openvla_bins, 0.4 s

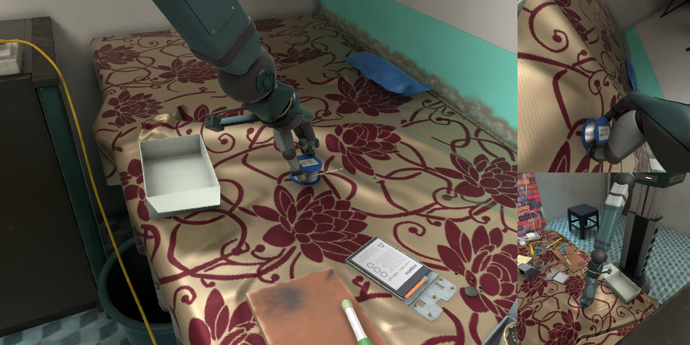R 82 -10 731, 33 85 41, 38 -52 77, 24, tips 16 18 124, 16 71 125, 6 44 71. Camera 424, 1 -83 -56

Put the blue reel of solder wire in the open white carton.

127 117 120 128 128 128 23 128 127 128 128 129 128 128 128 125
